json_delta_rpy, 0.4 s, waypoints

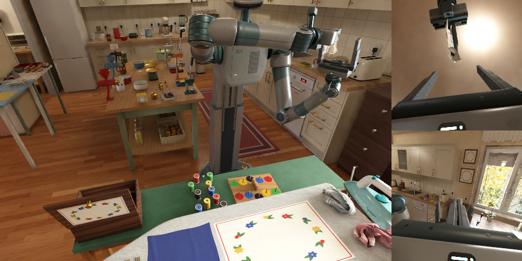R 485 196 1489, -34 94 0, 94 34 0, 2. L 463 254 1452, 11 -29 95, 94 35 0, 126. Base. Camera 1242 -607 1633, -82 21 -54, 27 96 -3

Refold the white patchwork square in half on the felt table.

{"right": {"position": {"x": 2.5, "y": 21.9, "z": 0.2}, "grip": 0.00}, "left": {"position": {"x": 8.6, "y": 3.0, "z": 11.3}, "rotation": {"roll": -13.2, "pitch": -4.8, "yaw": 0.6}}, "base": {"forward": 0.1, "left": 0.0, "turn_left": 0.0}}
